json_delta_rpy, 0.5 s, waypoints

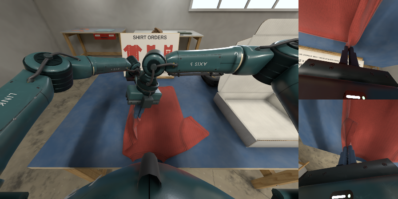R 365 47 118, -10 29 -95, 32 -90 -31, 4. L 698 80 51, 52 -1 -85, 0 100 -1, 5. Base. Head 0 42. Camera 113 0 425, 74 0 -67, 0 -100 0

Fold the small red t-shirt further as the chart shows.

{"right": {"position": {"x": 0.9, "y": -45.0, "z": -23.2}, "rotation": {"roll": -0.5, "pitch": -0.1, "yaw": 5.7}, "grip": 0.01}, "left": {"position": {"x": -0.2, "y": -14.7, "z": -7.8}, "rotation": {"roll": 0.0, "pitch": 0.0, "yaw": -0.1}, "grip": 0.03}, "base": {"forward": -0.3, "left": 0.0, "turn_left": 0.0}}
